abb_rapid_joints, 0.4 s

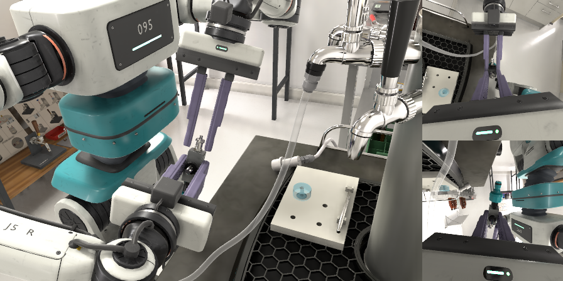R joints 100 71 -121 95 -5 79 83, 364 -193 1053, -27 95 -18, -95 -22 23, 26. L joints 91 0 -69 87 97 -85 -155, 366 -170 1091, -10 -44 -89, -88 -38 29, 23. Torso joints 376. Base. Camera 652 -597 1417, -44 72 -54, 87 48 -7
T_ROB_R: MoveAbsJ [100.2,70.7,-121.2,95.0,-5.4,79.5,83.0], vmax, fine, tool0;
T_ROB_R: g_MoveTo 25.7;
T_ROB_L: MoveAbsJ [91.3,0.2,-69.1,87.5,97.4,-84.8,-155.0], vmax, fine, tool0;
T_ROB_L: g_MoveTo 23.1;
Set_torso [375.8];
Set_base [0.0,0.0,0.0];

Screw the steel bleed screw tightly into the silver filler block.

T_ROB_R: MoveAbsJ [99.5,70.4,-121.5,94.7,-5.3,79.4,82.1], vmax, fine, tool0;
T_ROB_R: g_MoveTo 0.0;
T_ROB_L: MoveAbsJ [91.8,0.7,-70.7,87.9,98.0,-83.2,-112.8], vmax, fine, tool0;
Set_torso [381.4];
Set_base [-0.1,0.0,0.0];
